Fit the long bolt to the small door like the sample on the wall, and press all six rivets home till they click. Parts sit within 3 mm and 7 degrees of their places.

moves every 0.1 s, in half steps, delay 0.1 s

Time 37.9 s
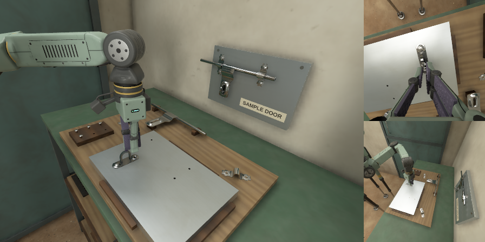C530 R471580357500600499453501588007e381529361

hold
hold
R500508500
R500514500
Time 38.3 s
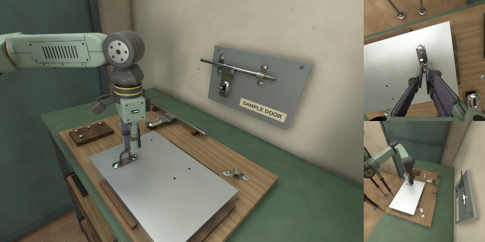C530 R470580357500600499453501588007e381530361

R500516500
R500514500
R500512500
R500512500
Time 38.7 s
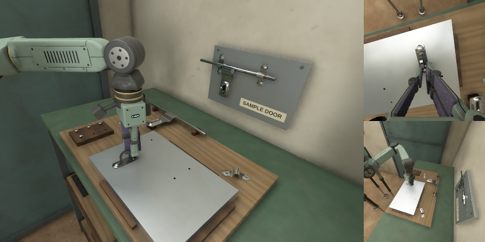C530 R470583357500600499453501588007e381531362

hold
hold
hold
R498508501
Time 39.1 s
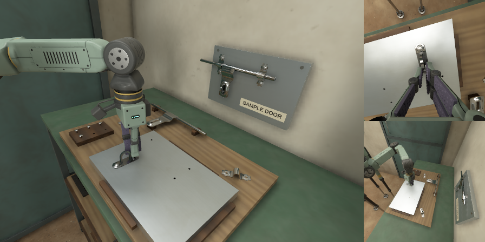C530 R471583357500600500453501588006e380531362

R498506501
R500504500
hold
R499504498
R496502498
R496502501
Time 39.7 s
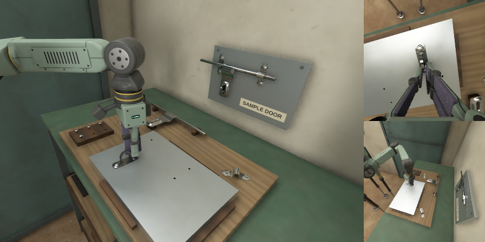C530 R471583357500600500453500588006e381531362

hold
R500504503
R502504503
hold
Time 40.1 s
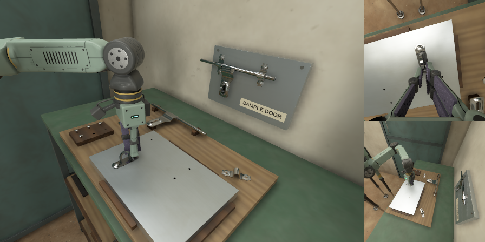C530 R470583357500600499453501588006e380531361

R504502502
R507502503
R506502501
R503502498
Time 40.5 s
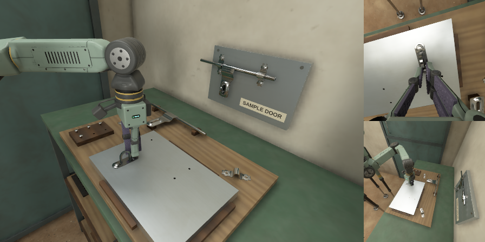C530 R471583358500600499453501588006e381531362

R499502498
R498502501
R498504501
hold
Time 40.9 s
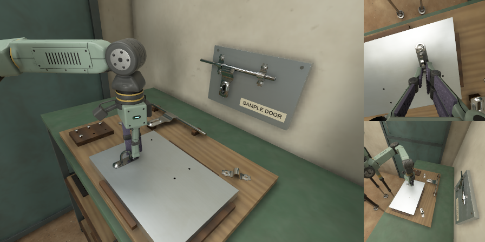C530 R471584357500600499453501588006e381532362

R500502500
R500504500
hold
R501504502
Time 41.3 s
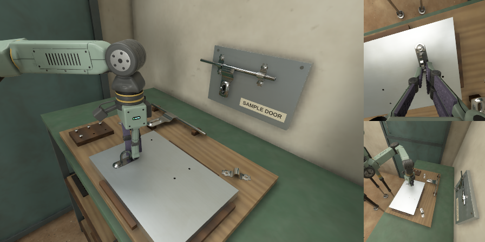C530 R471584357500600499453501588006e381532362

hold
R500504500
hold
R500504500498500501500
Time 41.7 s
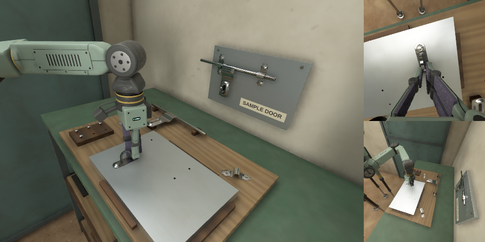C530 R471585357500600499453501588006e381532362

hold
R500502500
R500502500
R500504500
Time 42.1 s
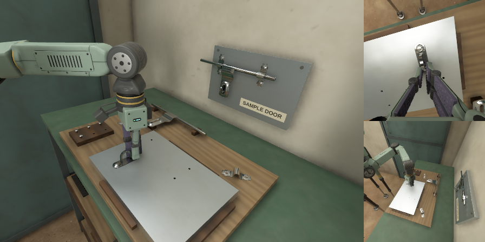C530 R471586357499600498453501588006e381532362

hold
R500504500
hold
R500506500
hold
R500504500
hold
hold
R500502500
R500500500
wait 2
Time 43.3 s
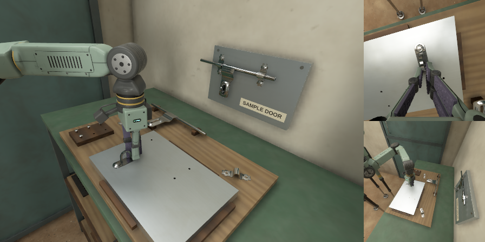C530 R471586357499600499453501588006e381533362

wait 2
R500500500502500499510
R500500500504500499509
R500492500
R500484503
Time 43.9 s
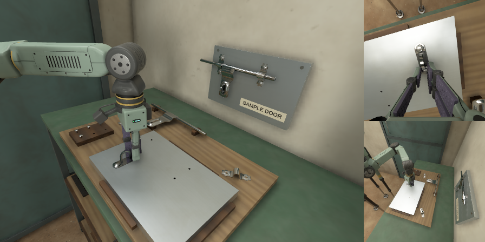C530 R471586357500600500453500588015e381532362

R495488513
R490498524
R491508518
R497512507
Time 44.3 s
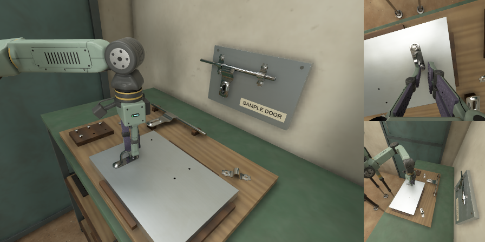C530 R469584361500600500453500588015e380532361

R500514500
R502516499
hold
R501514502
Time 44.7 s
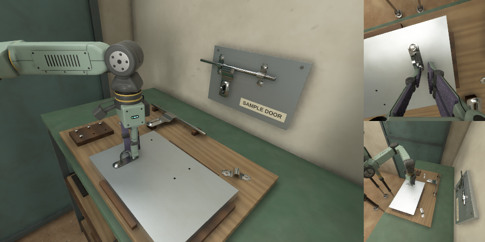C530 R469585361500600500453500588015e379533361

hold
hold
R500502503
R501490504500500500503
R506476515500498500500
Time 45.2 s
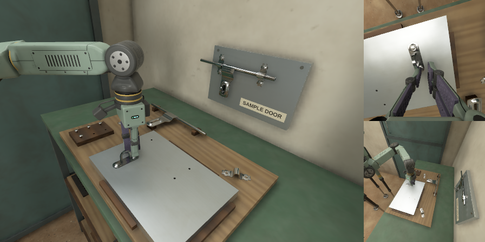C530 R469585361500600500453500588015e379533361

R512466535503496500513
R524474566503492500500
R534484598500488500521
R540494613500486500500
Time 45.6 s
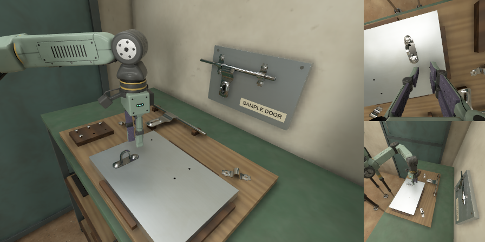C530 R472580369500600501450499587028e383530362

R542498620500482500524
R544500623502482499500
R543502621502482499517
R540504613503484500500
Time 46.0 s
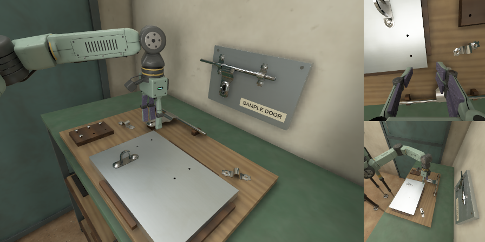C530 R481579395500600499440501580057e397531366

R536506604504488499508
R525516575504492499500
R517522549
R509518523503498500500
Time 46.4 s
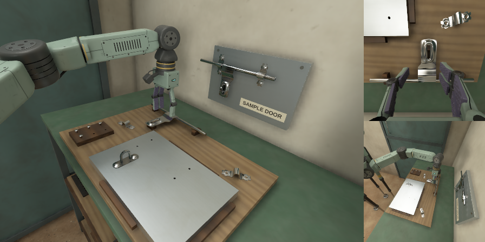C530 R489581417500600499432500574069e415533368

R503510508502498499500
hold
hold
hold
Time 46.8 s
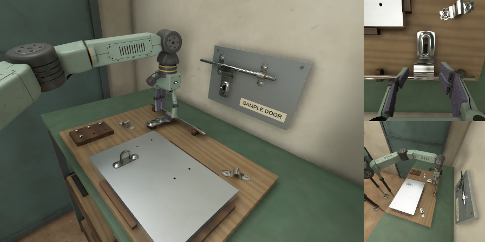C530 R490583419500600500432500573069e416534368

R500518497500500500495
R499536496500502500494
R500532497
R500516500
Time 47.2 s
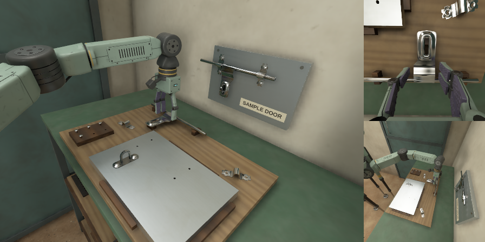C530 R490587418500600500432500573064e415536369

hold
hold
R500500500500500500478
hold
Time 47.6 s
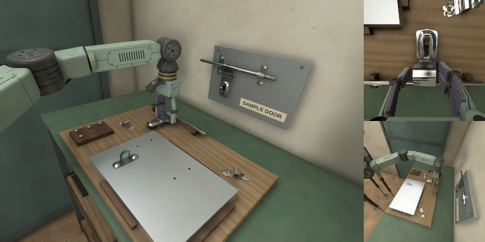C530 R490589418500600500432500574063e414537369

hold
hold
hold
hold
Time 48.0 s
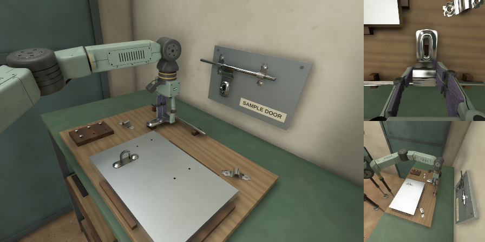C530 R490589418500600500432500574052e414537369

hold
hold
R500476497
R498454494
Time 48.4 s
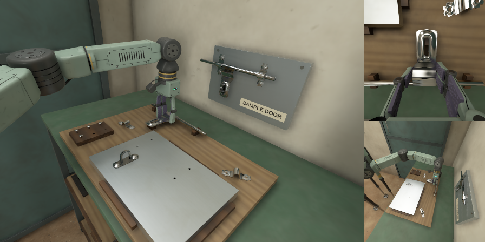C530 R489588418500600500432500574051e414537369

R495438475
R489436452
R482448425
R477462404
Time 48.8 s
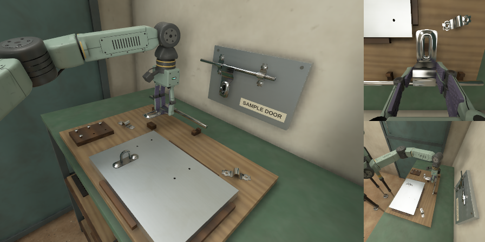C530 R488576411500600501432500574051e411531368

R472478390
R473488387
R473494385
R473498385
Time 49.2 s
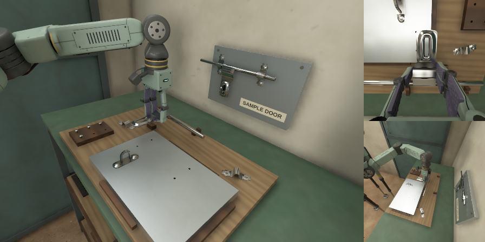C530 R482572387500600501432499574051e397527365

R473502392
R478504406
R485512433
R490520458
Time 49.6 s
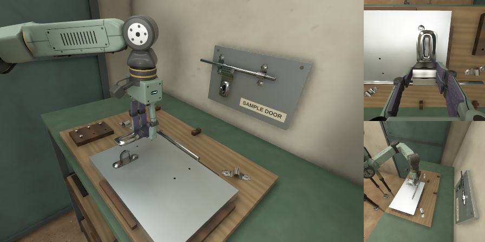C530 R477573366500600501432499574051e388525363

R496516481
R500508493
hold
hold
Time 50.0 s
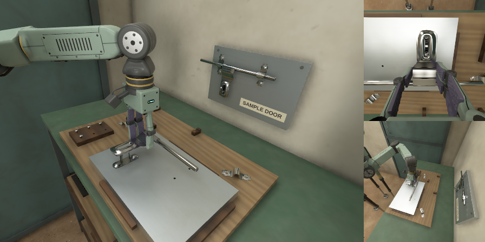C530 R476576362500600500432500574051e387527363

hold
R500512500e496496498
R500528500e496506501
R498534501
R500532500
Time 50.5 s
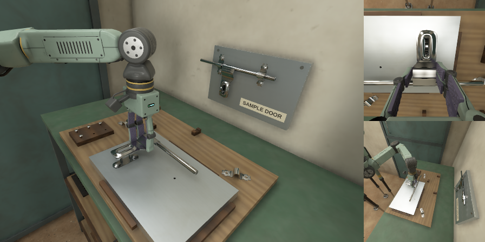C530 R476580362500600500432500574051e386527363

R500522500
R500514500
R499506498
R499502498
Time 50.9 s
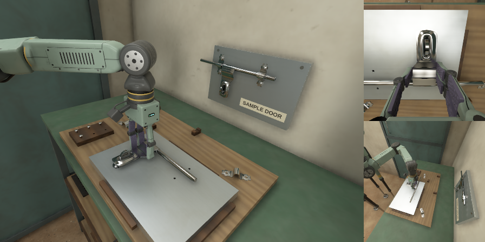C530 R476585362500600500432500574051e386530363

hold
hold
R500500500500500500514
hold
hold
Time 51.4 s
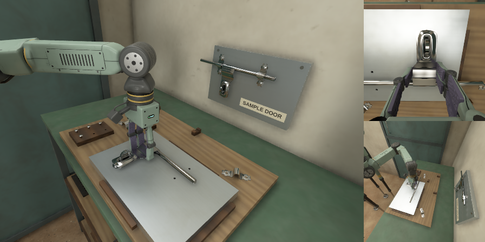C530 R476586362500600500432500574052e386530363

hold
hold
hold
R500496500
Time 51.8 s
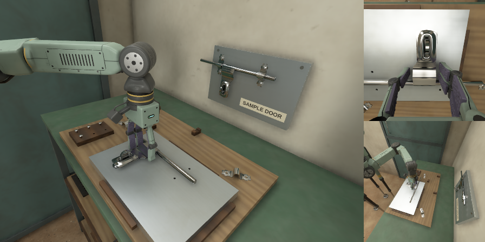C530 R476586362500600500432500574066e386530363

R503480500
R509464499500498500496
R534462493500492500500
R564474487500486500490
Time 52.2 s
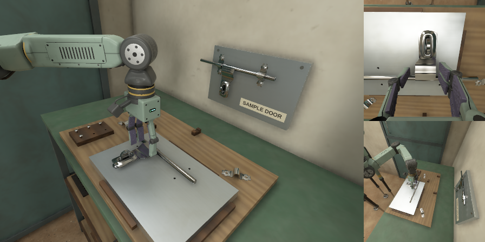C530 R478581362500600500431500573064e387528363

R596486480500480500500
R618494477500474500490
R622500476500468500500
R625500476502464499488
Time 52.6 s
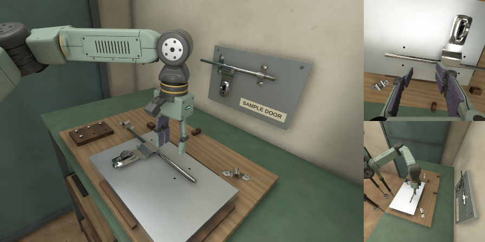C530 R500578357499600500420500560049e407524366

R625500476502464499500
R625502476502466499490
R616510478502470499500
R609518478500474497496
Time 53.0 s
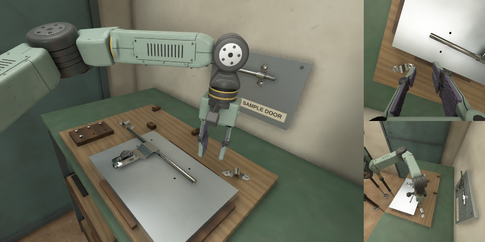C530 R527578352499600500407499537035e434522363

R576530486500482497500
R546536492502490499500
R520528498502496499500
hold
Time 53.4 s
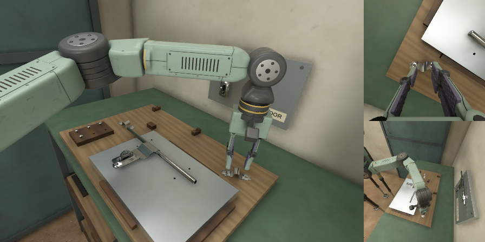C530 R541584349499600500404499527033e451526358

R498502501
hold
hold
hold
R500518500500500500496
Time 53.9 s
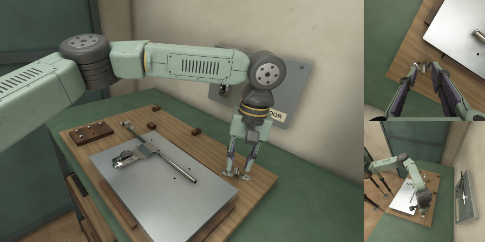C530 R541585349500600500404499527033e451526358

R502534499
R502530499
R500514500
hold
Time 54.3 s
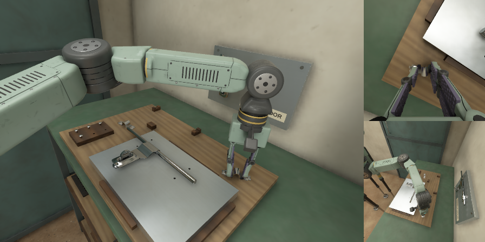C530 R541590349499600500404499527029e452529358

hold
R501500502500500500470
hold
R500500500
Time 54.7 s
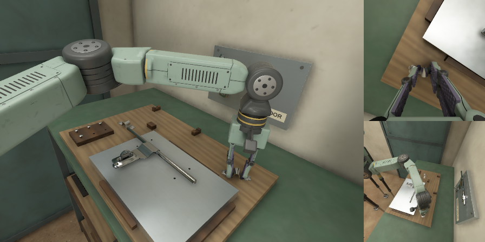C530 R541590349500600500404499527026e452529359

hold
hold
hold
hold
